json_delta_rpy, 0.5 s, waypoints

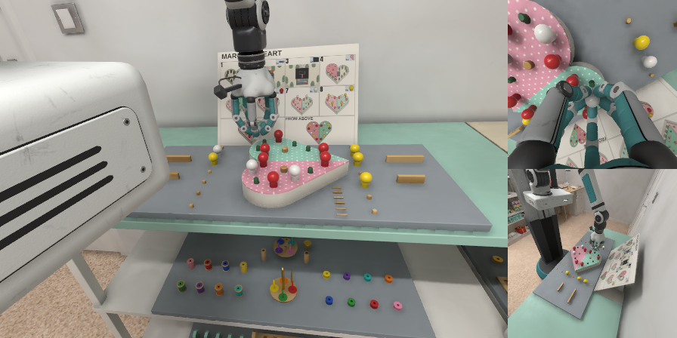R 610 64 916, 0 0 -100, 95 31 0, 18, tips 0 -16 145, 15 -5 145, 10 14 146, -11 14 146, -16 -5 146. Base. Camera 58 -228 1179, 75 42 -52, 45 -89 -8

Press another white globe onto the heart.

{"arm": {"position": {"x": -1.8, "y": 0.0, "z": -29.7}, "rotation": {"roll": 0.0, "pitch": -0.1, "yaw": 0.0}, "thumb": {"thumb_x": 0.0, "thumb_y": 25.8, "thumb_z": -18.1}, "index": {"index_x": -32.9, "index_y": 10.5, "index_z": -27.8}, "middle": {"middle_x": -23.4, "middle_y": -28.1, "middle_z": -29.0}, "ring": {"ring_x": 24.0, "ring_y": -29.0, "ring_z": -31.0}, "little": {"little_x": 36.0, "little_y": 9.1, "little_z": -30.5}}, "base": {"forward": 0.0, "left": 0.1, "turn_left": 0.0}}
